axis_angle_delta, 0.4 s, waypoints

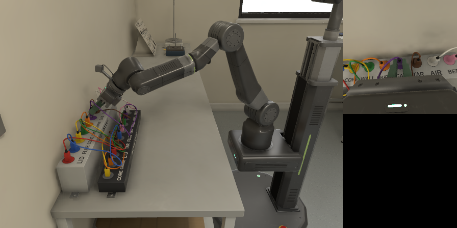R 782 192 134, 71 -1 -70, -2 -100 0, 13. Base. Camera 494 1053 567, -1 -89 -46, -100 1 0

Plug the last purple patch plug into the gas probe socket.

position: 0.0 0.0 -0.4; rotation: -0.33 0.94 -0.05 0.8; gripper: 0.0
base: 0.0 0.0 0.0
